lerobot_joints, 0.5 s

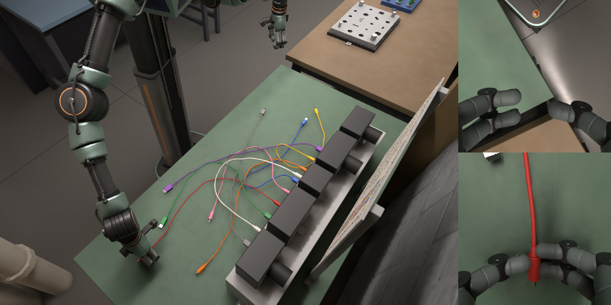R joints -16 53 47 73 -50 -27, 222 -696 11, 4 -4 -100, 96 -26 5, 5, tips 0 -12 128, 12 9 130, -12 11 130. L joints -14 15 125 15 -110 -41, 332 279 172, 0 0 -100, -64 77 0, 26, tips 0 22 130, 12 -21 130, -12 -21 130. Torso joints 882. Base. Camera 581 -832 954, -23 52 -82, 93 38 -2
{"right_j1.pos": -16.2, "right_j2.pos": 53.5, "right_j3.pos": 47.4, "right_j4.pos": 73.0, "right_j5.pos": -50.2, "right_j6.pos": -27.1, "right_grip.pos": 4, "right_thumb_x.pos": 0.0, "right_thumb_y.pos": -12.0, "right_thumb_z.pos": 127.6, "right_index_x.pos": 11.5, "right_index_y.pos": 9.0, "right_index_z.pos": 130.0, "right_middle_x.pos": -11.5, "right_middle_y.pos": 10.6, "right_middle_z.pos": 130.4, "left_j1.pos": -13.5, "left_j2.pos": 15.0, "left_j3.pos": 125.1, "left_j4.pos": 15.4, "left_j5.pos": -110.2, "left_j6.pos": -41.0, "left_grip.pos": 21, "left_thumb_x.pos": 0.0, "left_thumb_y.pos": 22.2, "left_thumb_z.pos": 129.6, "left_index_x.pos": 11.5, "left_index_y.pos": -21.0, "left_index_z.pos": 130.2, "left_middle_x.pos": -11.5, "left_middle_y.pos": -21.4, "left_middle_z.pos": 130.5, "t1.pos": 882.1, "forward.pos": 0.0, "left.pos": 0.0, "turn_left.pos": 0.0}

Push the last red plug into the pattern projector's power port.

{"right_j1.pos": -29.7, "right_j2.pos": 62.8, "right_j3.pos": 78.7, "right_j4.pos": 68.0, "right_j5.pos": -52.4, "right_j6.pos": -8.4, "right_grip.pos": 0, "right_thumb_x.pos": 0.0, "right_thumb_y.pos": 0.3, "right_thumb_z.pos": 120.7, "right_index_x.pos": 11.5, "right_index_y.pos": -1.1, "right_index_z.pos": 123.6, "right_middle_x.pos": -11.5, "right_middle_y.pos": -2.3, "right_middle_z.pos": 123.1, "left_j1.pos": -13.5, "left_j2.pos": 14.9, "left_j3.pos": 125.1, "left_j4.pos": 15.4, "left_j5.pos": -110.2, "left_j6.pos": -41.0, "left_grip.pos": 21, "left_thumb_x.pos": 0.0, "left_thumb_y.pos": 21.4, "left_thumb_z.pos": 129.6, "left_index_x.pos": 11.5, "left_index_y.pos": -21.5, "left_index_z.pos": 129.9, "left_middle_x.pos": -11.5, "left_middle_y.pos": -21.9, "left_middle_z.pos": 130.4, "t1.pos": 882.1, "forward.pos": 0.0, "left.pos": 0.0, "turn_left.pos": 0.0}
